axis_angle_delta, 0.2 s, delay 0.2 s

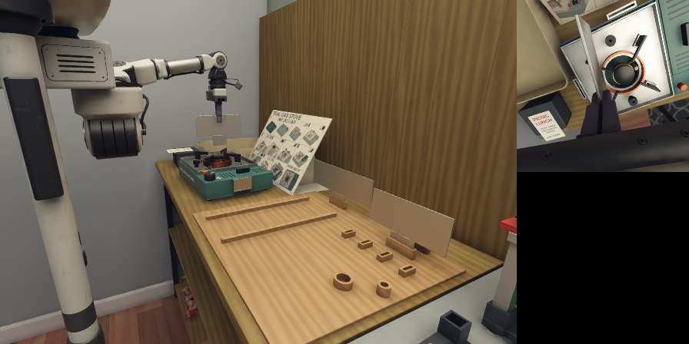R 684 349 1090, 0 -1 -100, -28 -96 1, 2. Base. Camera 139 -685 1217, 56 78 -29, 81 -58 1

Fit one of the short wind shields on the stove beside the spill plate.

position: -2.2 8.3 -2.3; rotation: 0.08 0.01 1.00 9.4; gripper: 0.0
base: 0.0 0.0 0.0
